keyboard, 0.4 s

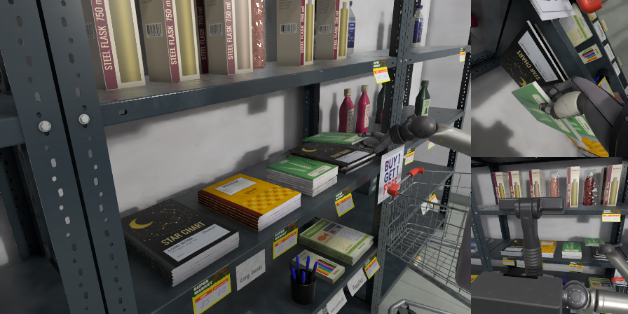R 420 325 1106, -72 -19 67, -14 98 13, 3, tips 13 35 104, 18 50 104, 3 51 104, -11 49 102. Base. Camera 459, -2 32 95, 100 5 0

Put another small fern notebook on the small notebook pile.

> a52 s56 x3
